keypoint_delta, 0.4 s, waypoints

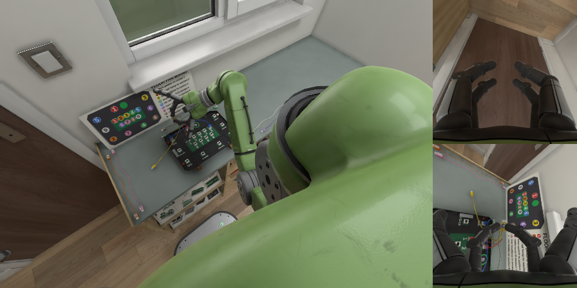R -163 511 397, -83 56 -6, -47 -63 62, 126, tips 18 -98 131, 18 103 128, -18 6 144, -18 -16 147. L -632 585 -47, -39 87 31, -61 0 -79, 30, tips 18 23 147, 18 -23 146, -18 -23 147, -18 23 147. Base. Camera 731, 0 87 49, 100 0 0

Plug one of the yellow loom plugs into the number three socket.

R508510493558544577499526472i500500500m500486493r500514494 L500500500t500500500i500500500m500500500r500500500 B500500500
